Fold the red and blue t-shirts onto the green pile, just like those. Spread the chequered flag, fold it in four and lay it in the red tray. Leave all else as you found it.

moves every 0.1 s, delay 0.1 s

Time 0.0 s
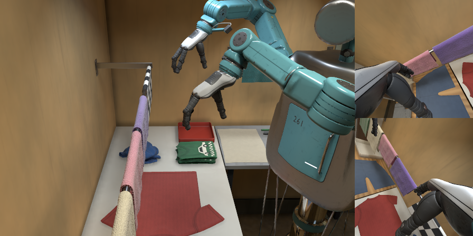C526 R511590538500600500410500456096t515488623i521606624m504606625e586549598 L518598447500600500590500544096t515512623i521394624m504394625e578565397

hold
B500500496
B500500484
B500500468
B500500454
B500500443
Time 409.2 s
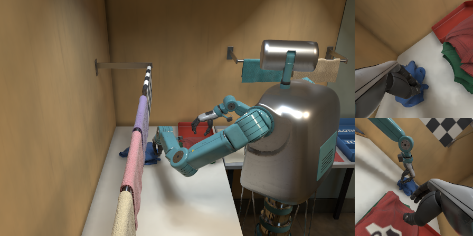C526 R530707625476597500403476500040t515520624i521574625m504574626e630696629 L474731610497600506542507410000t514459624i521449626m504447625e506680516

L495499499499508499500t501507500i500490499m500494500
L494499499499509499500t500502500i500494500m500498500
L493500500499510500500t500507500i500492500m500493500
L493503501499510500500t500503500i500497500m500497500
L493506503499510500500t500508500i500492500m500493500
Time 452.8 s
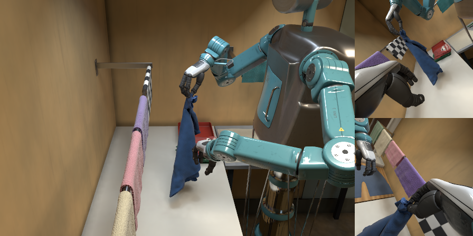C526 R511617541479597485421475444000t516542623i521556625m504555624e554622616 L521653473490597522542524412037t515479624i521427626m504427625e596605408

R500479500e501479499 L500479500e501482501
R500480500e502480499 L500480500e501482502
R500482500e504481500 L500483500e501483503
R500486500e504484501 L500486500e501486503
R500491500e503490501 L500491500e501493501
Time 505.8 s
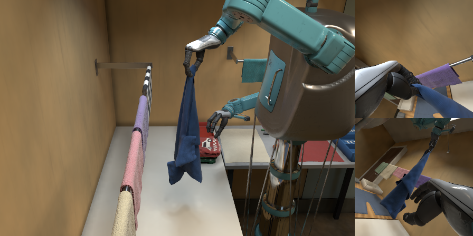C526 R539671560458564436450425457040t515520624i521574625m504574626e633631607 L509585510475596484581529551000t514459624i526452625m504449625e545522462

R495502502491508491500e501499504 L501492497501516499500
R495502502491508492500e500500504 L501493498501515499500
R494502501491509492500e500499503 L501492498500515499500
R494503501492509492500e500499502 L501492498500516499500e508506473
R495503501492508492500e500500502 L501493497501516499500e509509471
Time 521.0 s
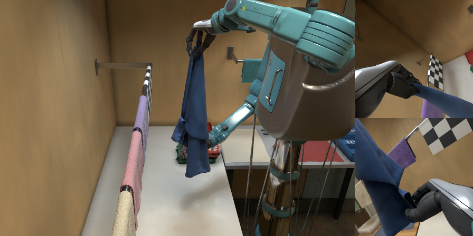C526 R516678520488522403402481507015t515531625i521561626m504561625e596634592 L513568506467593516555533424000t513458624i526453625m504448626e573535414

Rt501513496i499490497m500495498
Rt501515495i499490497
Rt501511496i500493498m500496499
hold
Ri500492497m500497499
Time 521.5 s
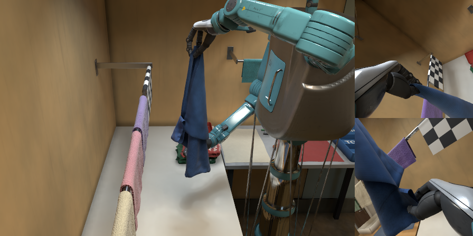C526 R516678520488522403402481507000t516540622i521555624m504555623e596634592 L513568506467593516555533424000t513458624i526453625m504448626e573535414

Rt501511496
Ri499491497
hold
hold
Rm501497499
Rt501512496
hold
hold
Ri499490496
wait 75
R499500502 L500502498500501500500
R499499504502500500500 L500504495
R499498508503500500500 L499506491500501500500
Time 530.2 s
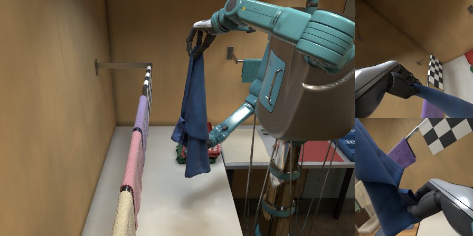C526 R516678521488522403402481507000t515540623i520555625m505554623e596634593 L513568505467593516555533423000t513458624i526453625m504447626e574536413

R499497511504501500500e508502510 L499508487
R498497514505502499500 L499511483501502501500
R499496515506502499500 L499513481
R499495517507502500500 L498515479500502500500
R498495517507502500500 L498516478500503500500
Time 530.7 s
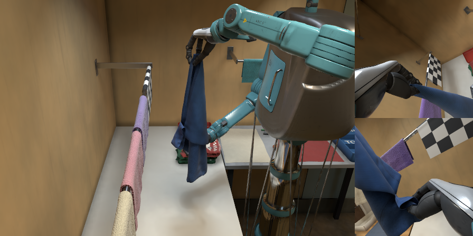C526 R515677526487530405402481508000t515540623i520555625m505554623e599635599 L512573498467593518553534422000t513458624i526453625m504447626e578542409

R497495517507502500500 L498516479500503501500
R498494515507501500500 L497516479500502501500
R498495514507501499500 L497517479500502501500
R498495513506501499500 L497518480501502500500
R498495513506501500500 L497518480501502500500
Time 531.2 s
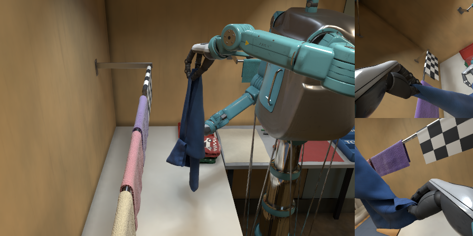C526 R514675535484542411402481508000t515540623i520554625m505554623e600633612 L511581487467592520549535420000t513458624i526453625m504447626e586550405

R498495512506501501500 L497517480500502500500
R498495512505501501500 L498518481500502500500
R498495511505501500500 L497519481500502500500
R498495511505501500500 L497519481501502500500
R498495511505501500500 L497519481501502500500
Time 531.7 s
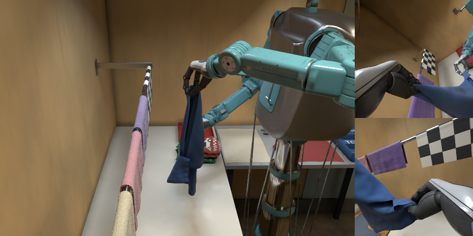C526 R513672541482551416402480508000t515540623i520554625m505554623e598630622 L510591477467592522546536419000t513458624i526453625m504447626e591556402

R499495510505501500500 L497520482501502500500
R499495510505501500500 L497520482500502500500
R498496509505501500500 L497520482500502500500
R498496508506501500500 L496521483500503500500
R498495507505501501500 L496521484
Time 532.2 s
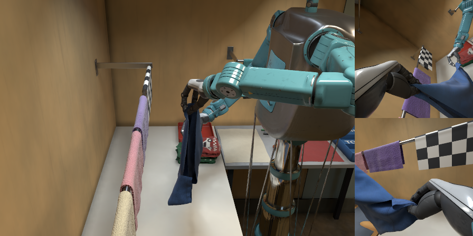C526 R512670547481558421403479508000t515540623i520554625m505554623e594625630 L508601468468592525543537417000t513458624i526453625m504447626e594559402

R498495507505501501500 L496520485501502500500
R499496506504501500500 L497517487501502500500
R499497505504501500500e491491509 L498514489
R500498503 L499510492500501500500
R500499502502500500500 L499507495
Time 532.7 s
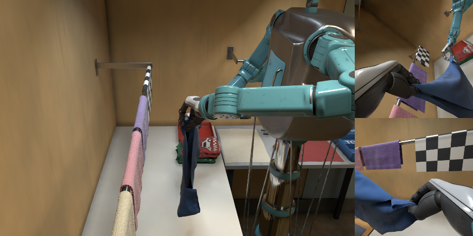C526 R511668550479565427403478508000t515540623i520554625m505554623e590621635 L506611460469591527539538416000t513458624i526453625m504447626e593560402

hold
R500499500 L500501499
hold
hold
hold
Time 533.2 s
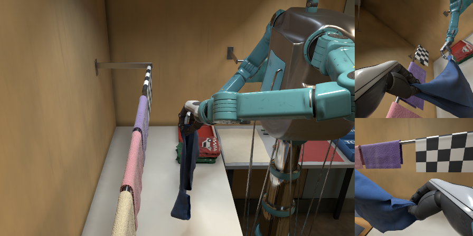C526 R511668551479566428403477508000t515540623i520554625m505554623e589620637 L506613459469591527539538416000t513458624i526453625m504447626e593561402

hold
hold
hold
hold
hold
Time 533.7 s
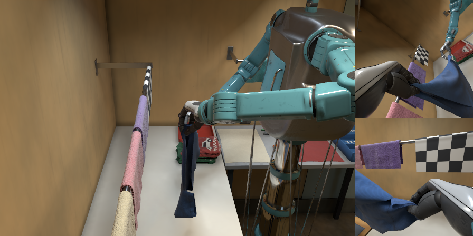C526 R511668551479566428403477508000t515540623i520554625m505554623e589620637 L506613459469591527539538416000t513458624i526453625m504447626e593561402

hold
hold
hold
hold
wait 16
Re509506495
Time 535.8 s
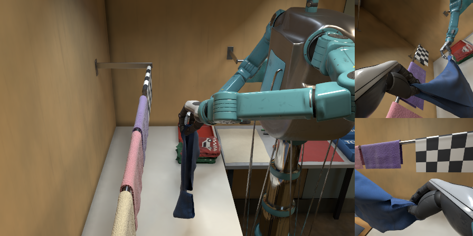C526 R511668551479566428403477508000t515540623i520554625m505554623e589620637 L506613459469591527539538416000t513458624i526453625m504447626e593561402

Re516511491
Re517512490
R500500500e515510490
Re514509489
Re514509489
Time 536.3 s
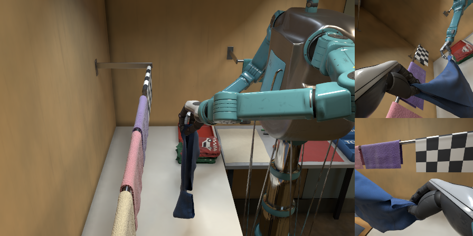C526 R511668551479566428403478508000t515540623i520554625m505554623e595624633 L506613459469591527539538416000t513458624i526453625m504447626e593561402

Re513509488
Re513508488
Re513507487
Re512508486
Re513508485
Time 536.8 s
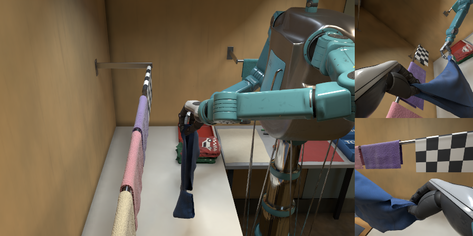C526 R511668551479566428403478508000t515540623i520554625m505554623e602629627 L506613459469591527539538416000t513458624i526453625m504447626e593561402

Re513508483
Re512506483
hold
hold
hold
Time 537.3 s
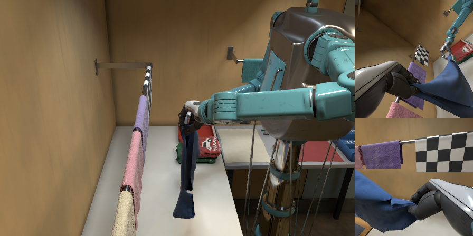C526 R511668551479566428403477508000t515540623i520554625m505554623e607632619 L506613459469591527539538416000t513458624i526453625m504447626e593561402

hold
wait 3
Re500500501 Le500505500
hold
Re500500500 Le501507500
hold
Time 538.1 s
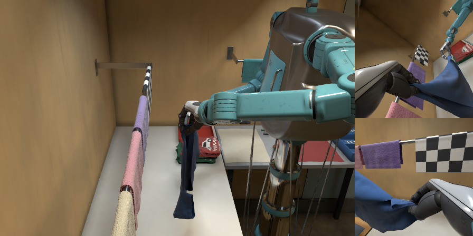C526 R511668551479566428403477508000t515540623i520554625m505554623e607632619 L506613459469591527539538416000t513458624i526453625m504447626e593562402

Re499500500 Le501507500
hold
Le502507501
hold
Re500500500 Le501509501
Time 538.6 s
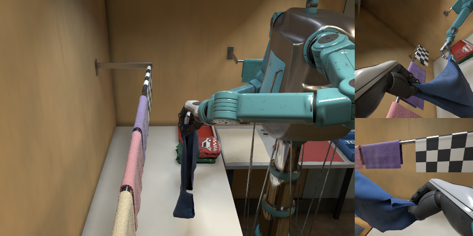C526 R511668551479566428403477508000t515540623i520554625m505554623e607632619 L506613459469591527539538416000t513458624i526453625m504447626e594566402

hold
Le502509501
Le502511501
Le501514502
Le501513502
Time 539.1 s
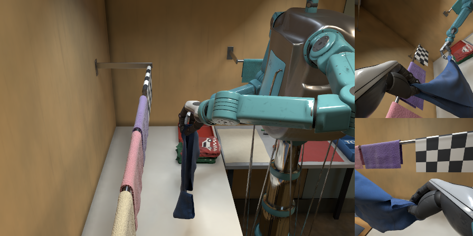C526 R511668551479566428403477508000t515540623i520554625m505554623e607632619 L506613459469591527539538416000t513458624i526453625m504447626e594569402

Le502514502
Le502517503
L500500501e501522505
Le500526507
Le500530509
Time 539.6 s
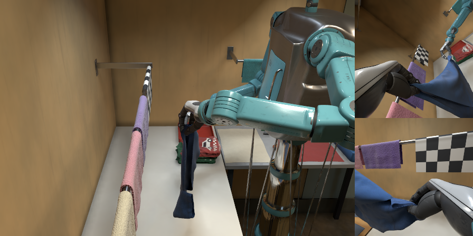C526 R511668551479566428403477508000t515540623i520554625m505554623e607632619 L506613459469591527539538416000t513458624i526453625m504447626e595581404

Le499533512
Le497535515
Le495536519
Le494532519
hold
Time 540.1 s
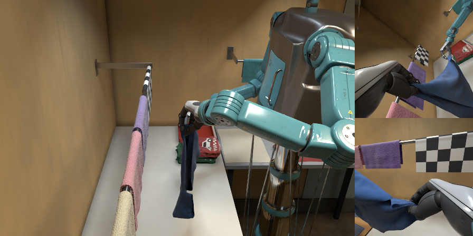C526 R511668551479566428403477508000t515540623i520554625m505554623e607632619 L506613459469591527539538416000t513458624i526453625m504447626e595596411

hold
hold
hold
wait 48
R503499499501500500500 L501503498500501500500
R507497499502501500500 L502506496
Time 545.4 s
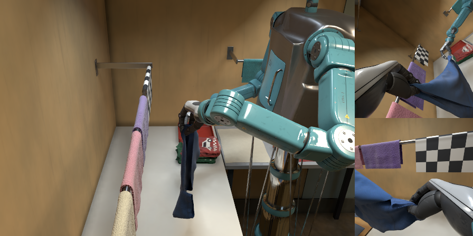C526 R511668551479566428403477508000t515540623i520555625m505554623e607632619 L506613459469591527539538416000t513458624i526453625m504447626e594600413

R511495498504502500500 L503510494499501500500
R515493497506502501500 L504514493499502499500
R519491497509502501500 L505519491499503499500
R521490498510503501500 L506522489498503499500
R523490498511503501500 L507524489498503500500
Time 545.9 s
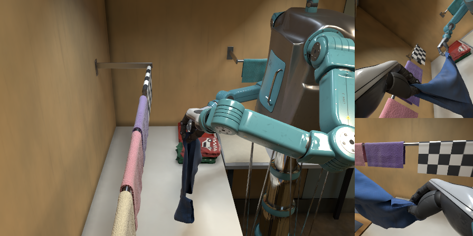C526 R518665550476572435403476509000t515540623i520555625m505554623e617633613 L508619456471592527537537415000t513458624i526453625m504447626e596601414

R523490497511503502500e528498483 L506523489498503500500
R523490497512504502500e525496487 L505523491498504499500
R521491498511503501500e520496493 L504523492498504499500
R520492500509496501500e508496513 L504522493
R519494500507489502500e498495531 L504521493
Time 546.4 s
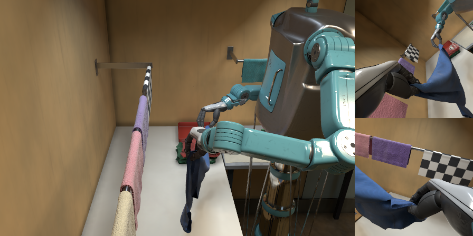C526 R529661550471583452405472509000t515540623i520555625m505554623e631632605 L511631451473593526531534411000t513458624i526453625m504447626e598604415

R518495501506486502500 L504520494499500500500
R517494501505485501500 L504519495
R516495501505484501500 L503519495
R515496501505485501500 L503517495
R512497501504487501500 L502514497
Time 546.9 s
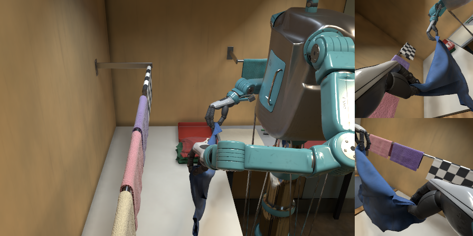C526 R539658550479587456406469483000t515540623i520555625m505554623e628629622 L513642448473593526531533411000t513458624i526453625m504447626e600607417

R510497501503490501500 L502511498
R507498501502493500500 L501508499
R505499501501495500500 L501505499
R502500500501497500500
R500500500 L500501500
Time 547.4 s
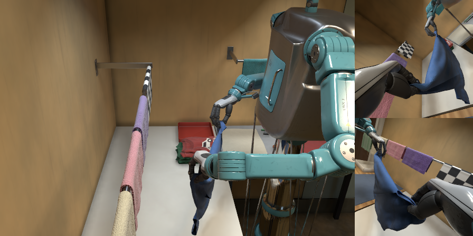C526 R544657550485589458411469467000t515540623i520555625m505554623e623626632 L513647447473593525531533411000t513458624i526453625m504447626e600608419

hold
hold
hold
hold
hold
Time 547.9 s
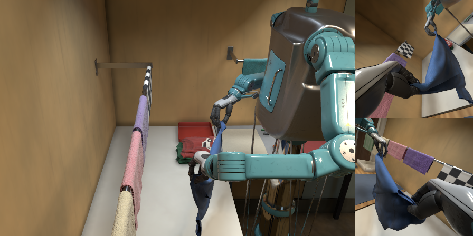C526 R544657550485590458411470466000t515540623i520555625m505554623e622625632 L513648447473593525531533411000t513458624i526453625m504447626e600609419

hold
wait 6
R500502501 L500502500
R500505501 L500505500
R500509502 L500509500
R500512502 L499512501
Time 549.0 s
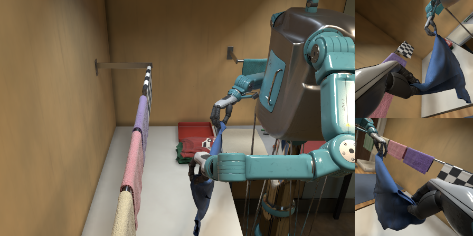C526 R544658551486590458411470466000t515540623i520555625m505554623e622625632 L513649447473593525531533411000t513458624i526453625m504447626e600609419

R500516503 L498516502
R500518504 L498518502
R500519506 L498519503
R500519506 L497519504500499500500
R500518507 L496518505
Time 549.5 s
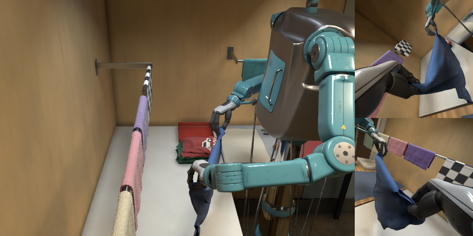C526 R544666553485590458411470466000t515540623i520555625m505554623e623625633 L513657448473593526531533411000t513458624i526453625m504447626e599612422

R500517507 L494517506
R499516508 L491516507
R497515509 L489515508
R496514510 L487514510
R496514510 L486513511
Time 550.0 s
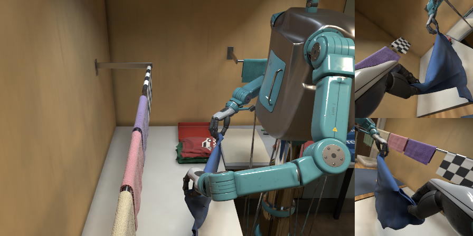C526 R543675556486590458411470466000t515540623i520555625m505554623e623624634 L509666451473593526531534411000t513458624i526453625m504447626e594616427

R496513509 L486513511
R496513509 L486513510
R496514509 L487514510499501500500
R496514509 L487513510498502500500
R496513508 L487513511497503499500
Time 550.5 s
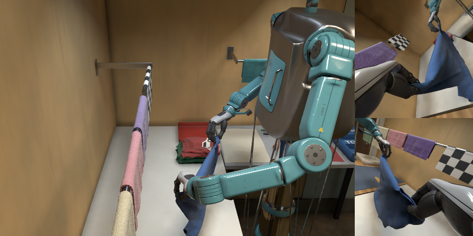C526 R541682561485590458411470466000t515540623i520555625m505554623e620623636 L502673457473593525531533411000t513458624i526453625m504447626e586618433

R496513508 L487513511497503499500
R495513508 L487512511497503499500
R494512508 L487512511497503499500
R495512507 L487512510497503500500
R495511507 L488512510497503500500
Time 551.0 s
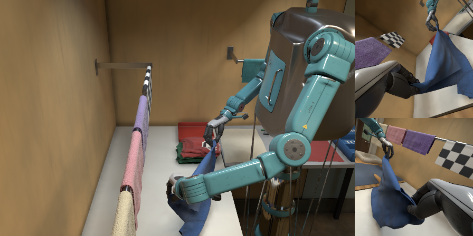C526 R539689565486590458411470466000t515540623i520555625m505554623e616623637 L495680462476594522527529408000t513458624i526453625m504447626e574617440

R496510506 L489509509498503500500
R496508505 L491507507498502499500
R497506504 L494505505
R498503502 L496503504499501500500
L498502502
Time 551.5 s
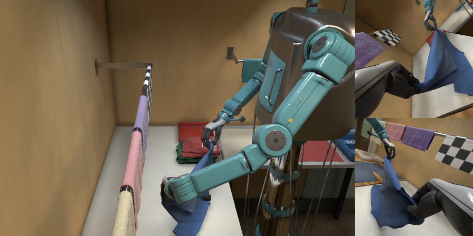C526 R536693568485590458411469466000t515540623i520555625m505554623e613623638 L490685467478595520523525406000t513458624i526453625m504447626e565614447

R500500501
hold
hold
hold
hold
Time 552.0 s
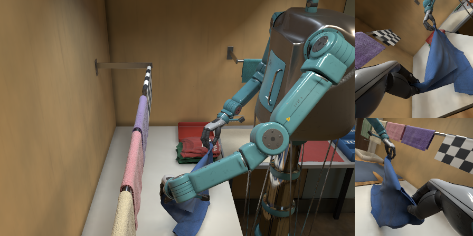C526 R536694569485590458411470466000t515540623i520555625m505554623e612623638 L489685467477595520522525406000t513458624i526453625m504447626e563613448

hold
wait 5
Re502501498
Re505502496
Re506503495
Re507504494
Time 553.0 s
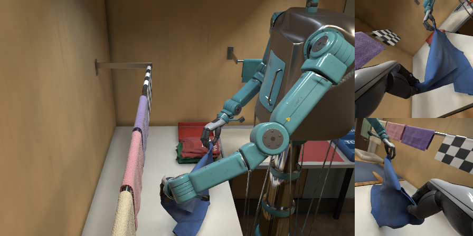C526 R536694569486590458411470466000t515540623i520555625m505554623e613623637 L490685467478595520522525406000t513458624i526453625m504447626e563613448

Re508504492
R500500500e510505490
Re512506487
Re515508483
Re517509478
